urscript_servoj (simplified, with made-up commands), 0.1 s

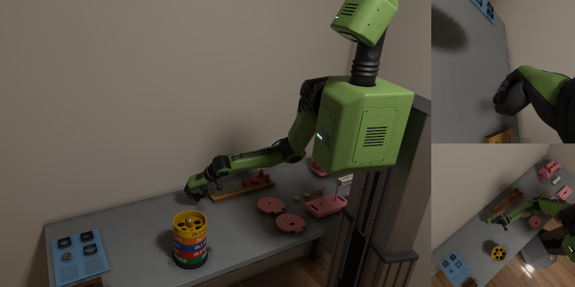R joints -8 33 92 -55 21, 424 -443 69, -9 -34 -93, 97 -25 0, 30, tips 15 25 125, 23 70 126, 6 70 125, -10 42 59. Torso joints 837. Base. Camera 577 782 904, -17 -89 -43, -98 17 2
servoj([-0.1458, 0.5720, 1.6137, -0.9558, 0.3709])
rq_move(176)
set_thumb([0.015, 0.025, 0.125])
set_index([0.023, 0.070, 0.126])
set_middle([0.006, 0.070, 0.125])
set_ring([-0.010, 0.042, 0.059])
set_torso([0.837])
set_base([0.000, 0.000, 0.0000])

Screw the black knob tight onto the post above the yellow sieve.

servoj([-0.1430, 0.5680, 1.8029, -1.1231, 0.2560])
rq_move(215)
set_thumb([0.015, 0.033, 0.123])
set_index([0.023, 0.066, 0.125])
set_middle([0.006, 0.067, 0.124])
set_base([0.000, 0.000, 0.0006])
